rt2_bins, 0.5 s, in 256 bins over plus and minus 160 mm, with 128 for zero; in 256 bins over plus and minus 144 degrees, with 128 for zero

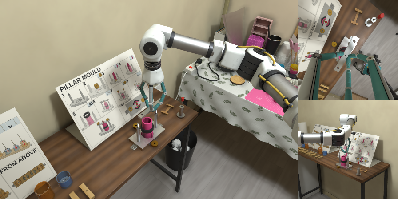R 570 -400 157, -2 0 -100, -97 25 2, 9, tips 0 -24 199, 4 3 199, -4 3 199. Base. Camera 279 223 798, 34 -68 -65, -90 -45 0

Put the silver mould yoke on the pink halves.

0 129 140 120 128 128 128 217 128 128 128 128 128 128 128 128 128 128 128 128
